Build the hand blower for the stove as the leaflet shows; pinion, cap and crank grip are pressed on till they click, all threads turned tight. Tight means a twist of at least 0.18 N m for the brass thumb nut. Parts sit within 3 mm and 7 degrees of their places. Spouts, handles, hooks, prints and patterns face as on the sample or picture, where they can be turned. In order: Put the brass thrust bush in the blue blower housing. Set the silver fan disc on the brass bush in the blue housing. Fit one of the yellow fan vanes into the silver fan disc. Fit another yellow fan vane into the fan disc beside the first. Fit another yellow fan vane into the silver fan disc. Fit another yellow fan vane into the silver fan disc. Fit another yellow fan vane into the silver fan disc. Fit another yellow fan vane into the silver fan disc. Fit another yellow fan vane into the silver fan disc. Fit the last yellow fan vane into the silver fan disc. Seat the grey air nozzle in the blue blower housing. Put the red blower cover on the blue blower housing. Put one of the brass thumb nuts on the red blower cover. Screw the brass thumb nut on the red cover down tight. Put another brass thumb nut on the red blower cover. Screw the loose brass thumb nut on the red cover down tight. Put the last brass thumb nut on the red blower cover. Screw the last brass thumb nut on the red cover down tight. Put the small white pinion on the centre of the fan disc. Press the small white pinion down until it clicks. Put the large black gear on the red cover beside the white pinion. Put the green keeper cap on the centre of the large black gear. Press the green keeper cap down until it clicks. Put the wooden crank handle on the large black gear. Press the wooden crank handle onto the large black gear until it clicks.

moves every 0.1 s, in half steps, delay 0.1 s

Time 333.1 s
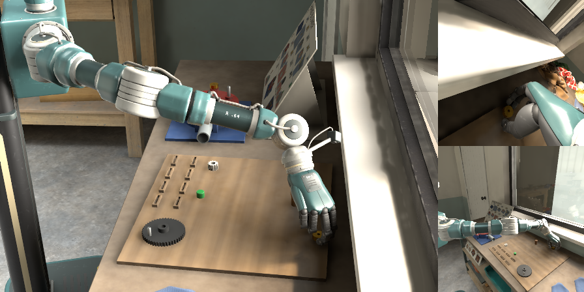C528 R546718557500600499540499408029t515525624i523569625m506568625r490540566l478539559e454648590

Rt500503500i500496500m500495500
Rt499503500i500496500m500495500
Rt499503500i500496500m500495500
Rt500499500i500498500m500499500
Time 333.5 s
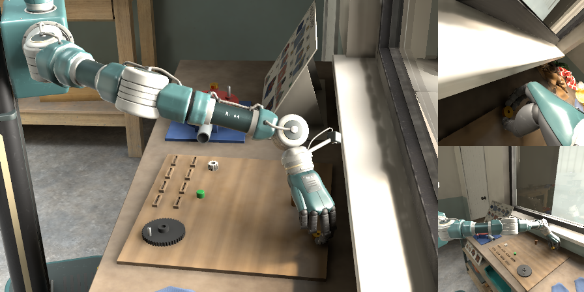C528 R545718557500600499540499408021t515527624i523564625m506562625r490540566l478539559e454648590

Rt501506499m500498499r500500499
Rt501512497i499497499m500496498r500500497l501501498
Rt502517495i499494498m500493497
Rt501515496r500500497l501501497
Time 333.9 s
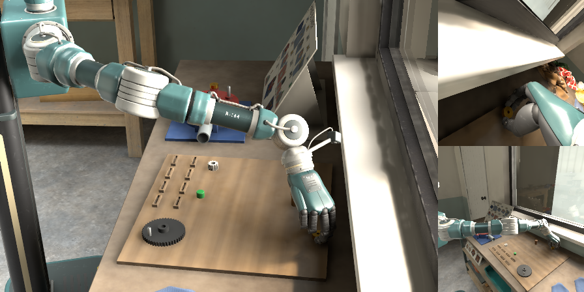C528 R546718557500600499540499408019t515528624i524563625m506561625r490540565l479539559e454648590

Rt501515496i499492497m499491496r500500497
Rl500500498
R498496502r500500497l500500498
R496488502i499492498m500493497l500500498
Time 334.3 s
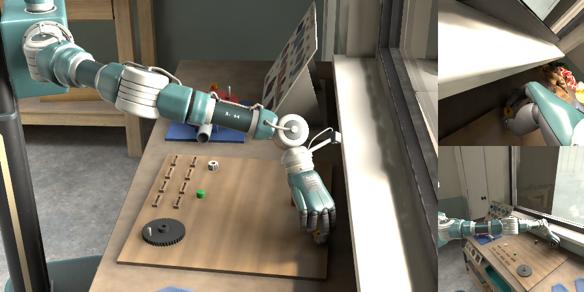C528 R546718557500600499540499408017t516529624i523563625m506560625r490540561l479540556e454648590

R496476504r500501497l500501498
R496460504
R498444502r500501498l500501498
R496432502e496470500
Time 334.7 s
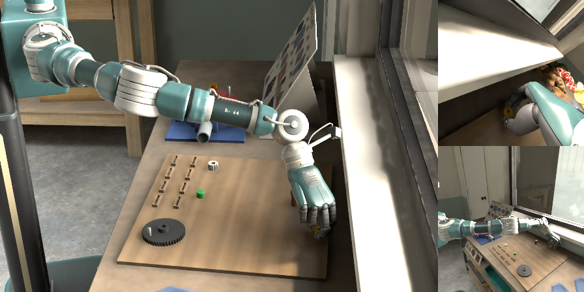C528 R545714557500600499540499408017t516529624i524562625m506560625r490541558l478541553e453646589

R496426502
R496424502r500501499l500500499
R498426502
R498430502
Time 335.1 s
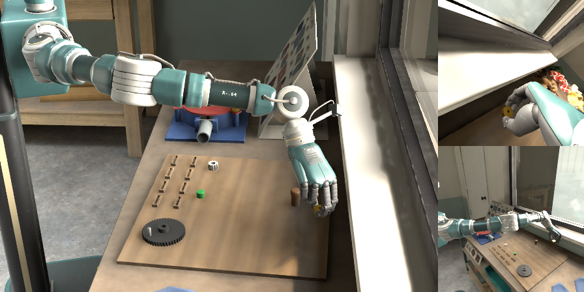C528 R545700557500600499540499408017t516529624i524562625m506560625r490541557l478541552e451640588

R498436504r499501499
R496452504
R496468504
R496484502
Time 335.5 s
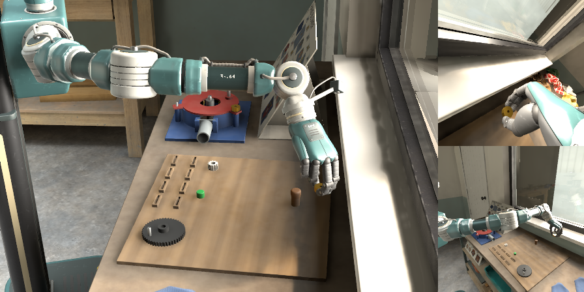C528 R545688557500600499540499408017t516529624i524562625m506560625r490543556l478541551e451636588

hold
hold
B499501499
B493502489
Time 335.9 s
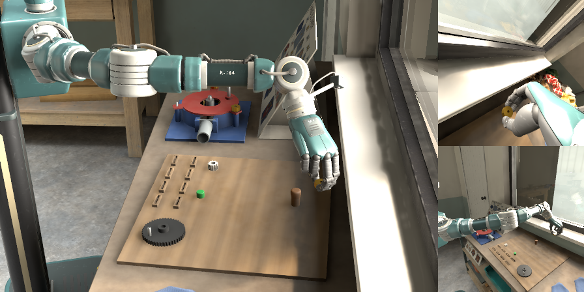C528 R545686557500600499540499408017t516529624i524562625m506560625r489543556l478541551e451636588

B483504471
B472506452
R488494497 B465508441
B464508440
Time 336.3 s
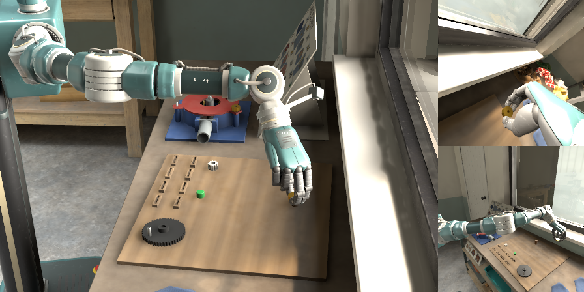C528 R525686542500600499531499405017t516529624i524562625m506560625r489543556l478541551e437635583

R500498506500498500500 B469507449
B480505465
B492502486
hold
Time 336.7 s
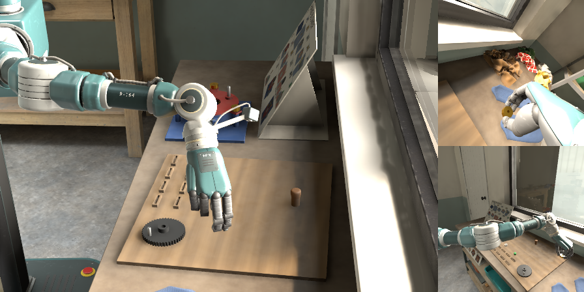C528 R492685523500600499519499402017t516529624i524562625m506560625r489543556l478541551e409636575

hold
hold
hold
hold
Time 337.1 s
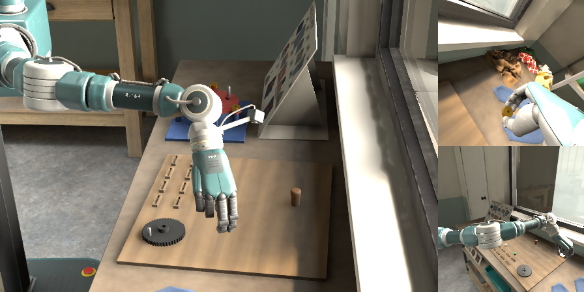C528 R495686524499600499520499402017t516529624i524562625m506560625r489543556l478541551e409636575

hold
hold
hold
hold
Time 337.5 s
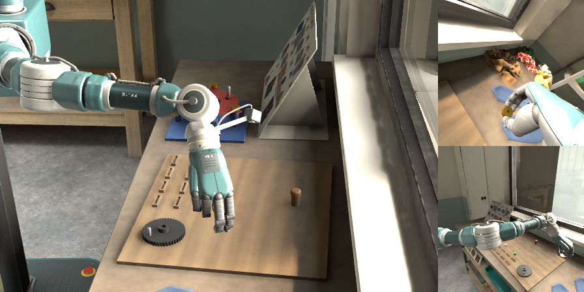C528 R494686523500600499520499402017t516529624i524562625m506560625r489543556l478541551e409636575

hold
R495496514500496500500
R492496528500492500500
R489494549500486500500t500515496m500494498
R485492567500480500500
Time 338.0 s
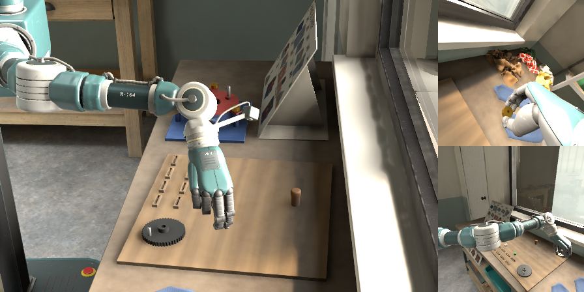C528 R493686527499600499523499403017t516529624i524562625m506560625r489543556l478541551e407635574

R484492589500472498500
R481492605500466498500
R480490613500464500500e453504481
R480492615500464500500e467498488
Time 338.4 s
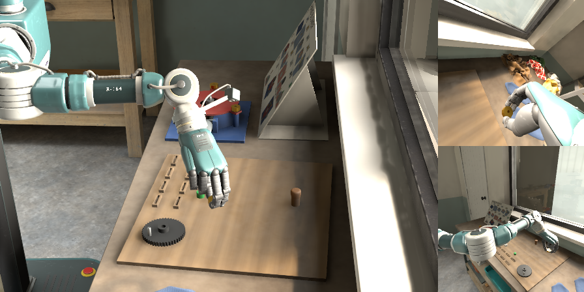C528 R490685545501600499543499410017t515529624i524562625m506560626r489543556l478541551e396636568

R480494615502462500500
R480496615502462500500
R478494615502462500500
R480496617502462500500
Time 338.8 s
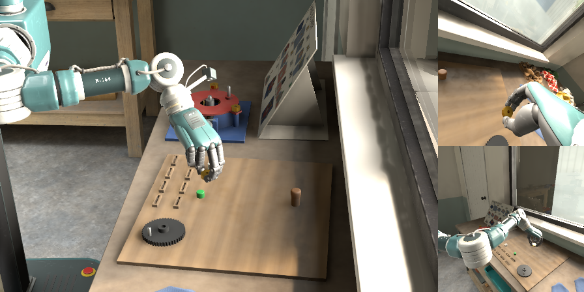C528 R487684568501600499565498424017t515529624i524562625m506560626r489543556l478541551e389637566

R480498615502464502500
R480500615500464502500e504492502
R480502615500462500500t502515496e506492502
R480502615502462498500e510490505
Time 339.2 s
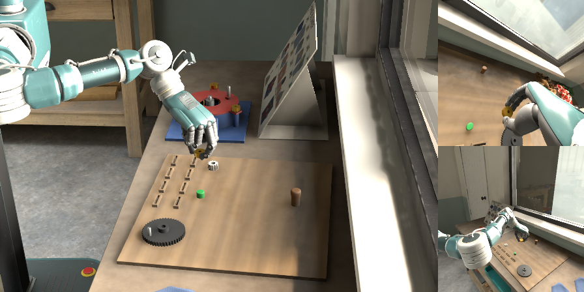C528 R483684591501600499582499443017t515529624i524562625m506560626r489543556l478541551e389637566

R480504615502464500500
R480504615500464500500
R480508615500464500500
R480510615502462500500e533486516
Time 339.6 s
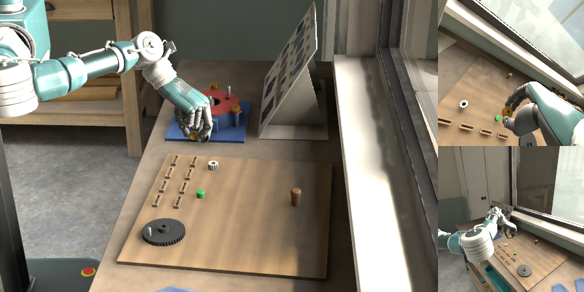C528 R480685615501600499594498466017t515530624i524563625m506560626r489543556l478541551e393635567

R480512613502464500500e537484519
R480512613500464500500e543482523
R480514613500464500500e548484527
R480516615500462500500e552488530
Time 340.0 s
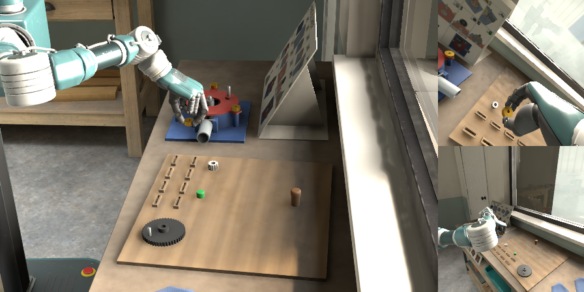C528 R476688638501600499600499492017t515530624i524563625m506560626r489543556l478541551e401631572

R480516613502464500500e556488536
R478518613502464500500e557488542
R478518613502464498500e559490548
R480520613500464498500
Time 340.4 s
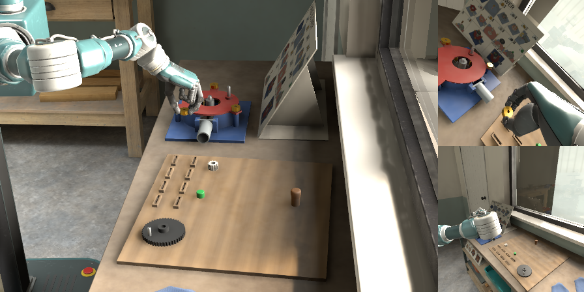C528 R473692661501600500598499518017t515530624i524563625m506560626r489543556l478541551e413628580

R480518613500464500500
R480518613500464500500
R480520611502464500500e558502566
R481520605502466500500e551502568
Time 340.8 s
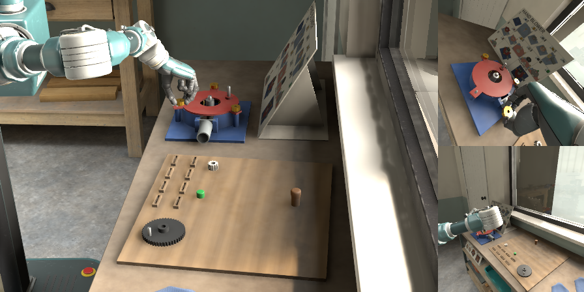C528 R469696684501600500591499542017t515530624i524563625m506560626r489543556l478541551e427627593

R484520593502470498500e544506561
R485518577500476498500
R490514551500484500500
R492512532500490500500
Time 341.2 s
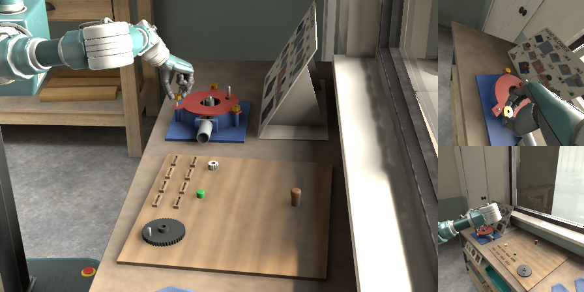C528 R466700702502600500581498559017t515530624i524563625m506560626r489543556l478541551e436628606

R495506516
R497502508502498500500
hold
hold
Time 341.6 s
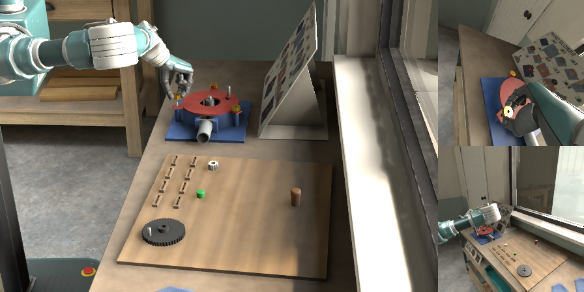C528 R466701704501600501579498562017t515530624i524563625m506560626r489543556l478541551e438629609

hold
hold
R498500500
R500500498
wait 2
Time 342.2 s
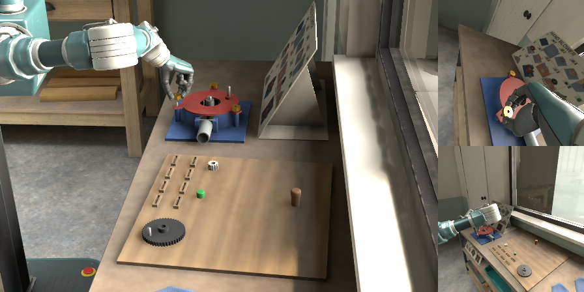C528 R466701704501600501579498562017t515530624i524563625m506560626r489543556l478541551e438629609

hold
hold
R498500502t503515496m500493497
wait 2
R496502502498500498500
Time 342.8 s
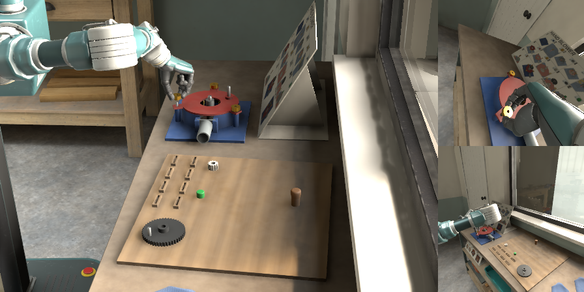C528 R466701704501600501579498562017t516530624i524563625m507560625r489543556l478541551e438629609

R496504502
R496506502
R498508502
R498508502
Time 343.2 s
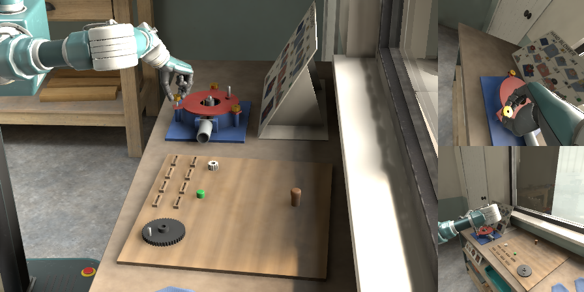C528 R466702704502600501579498562017t517529624i524563625m507560625r489543556l478541551e439630609

R498508502t500515495i498491497m499493497
R498506502
R498506502
R498504502
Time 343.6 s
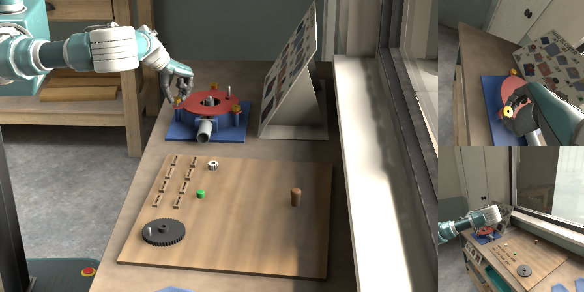C528 R466704704502600501579498562017t516530624i523563625m506560625r489543556l478541551e439631609

hold
hold
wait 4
R498502502
R498504502
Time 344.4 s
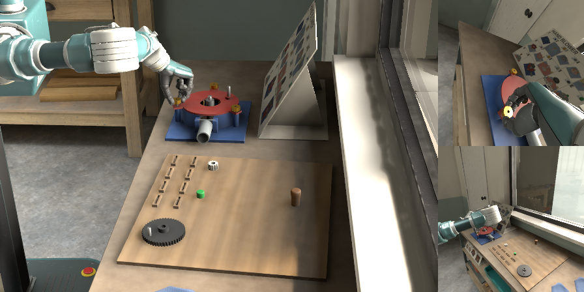C528 R466704704502600501579498562017t516530624i523563625m506560625r489543556l478541551e439632609

R498506502
R498504502500504500500
R498502504498524500500
R498502504496550502500e517494537
